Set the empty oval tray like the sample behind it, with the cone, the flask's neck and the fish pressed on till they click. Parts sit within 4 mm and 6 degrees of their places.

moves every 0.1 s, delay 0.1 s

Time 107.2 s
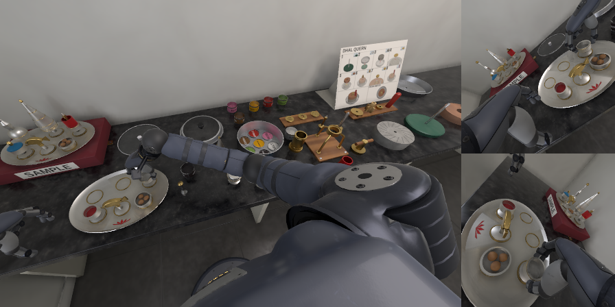C553 R421640331499600499401499514047t516514624i524577625m506576625r490543556l478542551e522610320 L374623275500600500525500403073t515497624i524409626m507410626r490460566l479461560e386590173 E466552

Rr500498506l500499503
Rt499499500r500499504l501498503
Rl501498503
R501495500r500500502
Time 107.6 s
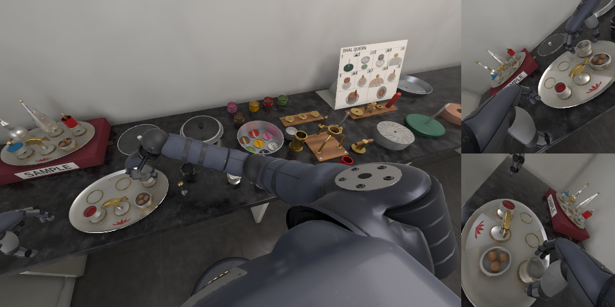C553 R421640331499600499401499514062t515508624i524585625m506585625r490540562l479539555e522610320 L374623275500600500525500403073t515497624i524409626m507410626r490460566l479461560e386590173 E466552

R503485501500501499500r500500502l500500502
R509475505500506500500r500500502
R519470510500512500500r500500502l500500501
R528469514500517500500r500500502l500500502
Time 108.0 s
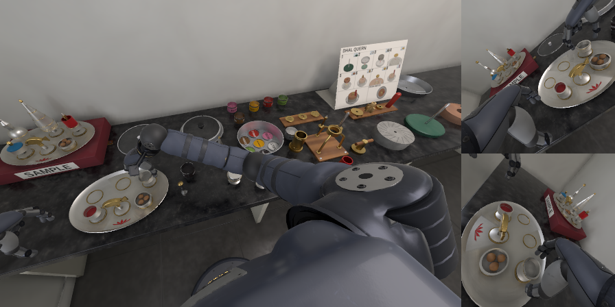C553 R422634332500600500402500518062t515508624i524585625m506585625r490540564l479539558e523609322 L374623275500600500525500403073t515497624i524409626m507410626r490460566l479461560e386590173 E466552

R531468515500519500500
R532469515499519500500 L505500504
R533473515499519499500 L512500510500502500500
R535478516500519499500 L521500520500504500500
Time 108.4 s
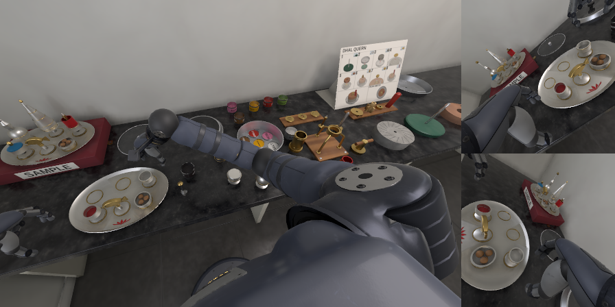C553 R435620338499600499410499543062t515508624i524586625m506585625r490540566l478539560e529608325 L374623276500600500525500403073t515497624i524409626m507410626r490460566l479461560e386591174 E466552

R537483517500519499500 L531500529500506500500
R540487517500519499500 L538499535500507500500
R543491517500519499500 L541499537500507500500
R545495516500519500500 L542500536500508500500
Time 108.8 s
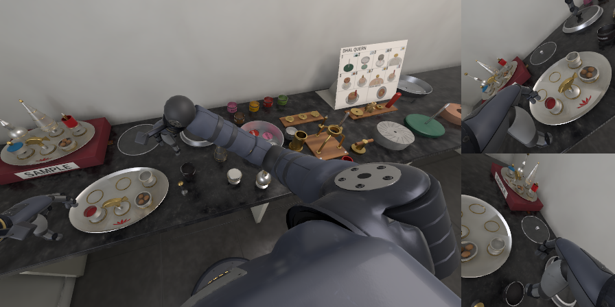C553 R451612345499600500426500567062t515508624i524586625m506585625r490540566l478539560e537607327 L386624287500600500517500401073t515497624i524409626m507410626r490460566l479461560e387598187 E466552

R546498516500519500500 L543500534500508500500
R547500515500518499500 L544500532500508500500
R548500515500518499500 L545500531500508500500
R550500514500519499500 L546500530500508500500
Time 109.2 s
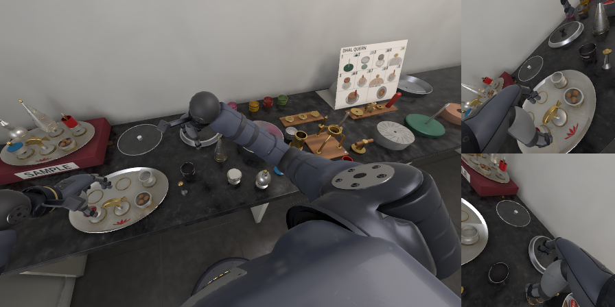C553 R473611353499600500450500587062t515508624i524586625m506585625r490540566l478539560e553609326 L407624304500600500504500400073t515497624i524409626m507410626r490460566l479461560e392606210 E466552

R552500513500519499500e536497495 L547500528500508500500
R553500512500519499500 L548499526501508500500
R554500511500519500500 L549499524501508500500
R554500510500518500500 L550500522500508500500
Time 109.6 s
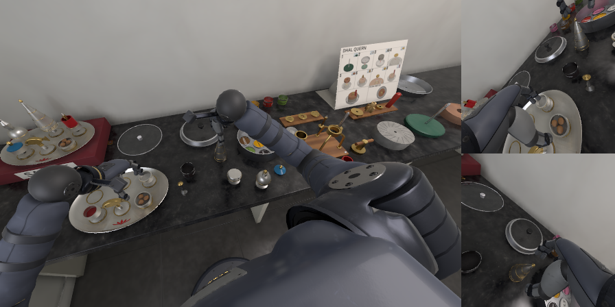C553 R492611358499600500473500596062t515508624i524586625m506585625r490540566l478539560e565608324 L425624315500600500493500400073t515497624i524409626m507410626r490460566l479461560e397609223 E466552

R555500508500517499500 L551500520500508500500
R555500506500516499500e540491484 L552500518500508500500
R555500505500515499500e549478485 L552500517500508500500
R555500504500514499500e557463486 L552499515501508500500
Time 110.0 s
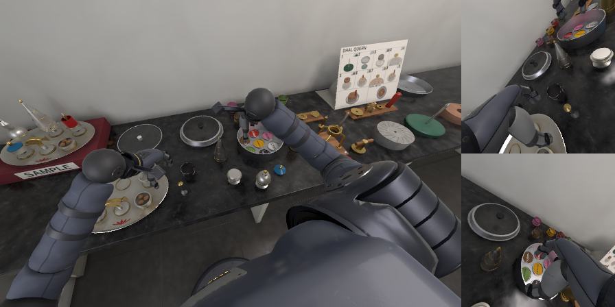C553 R516611362499600500499500600062t515508624i524586625m506585625r490540566l478539560e582606317 L447624324500600499481499402073t515497624i524409626m507410626r490460566l479461560e407610238 E466552

R555500502499513500500e558456481 L553499513501508499500
R554500500499512500500e545471472 L554500511501508499500
R554499499500512500500 L554500509500508500500
R555500497500511499500 L554500507500508500500e526493523
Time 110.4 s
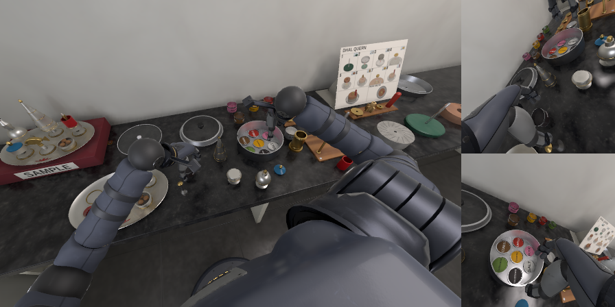C553 R540611364499600500519500598062t515508624i524586625m506585625r490540566l478539560e605591308 L469623330500600500469500405073t515497624i524409626m507410626r490460566l479461560e418610250 E466552

R556501496500510499500 L554500506500508500500e516483526
R556501495500510499500 L552505504500508500500e508476527
R556501493500509499500 L548511504500507499500e506474525
R555501492500508499500 L537515503500505499500e504478519
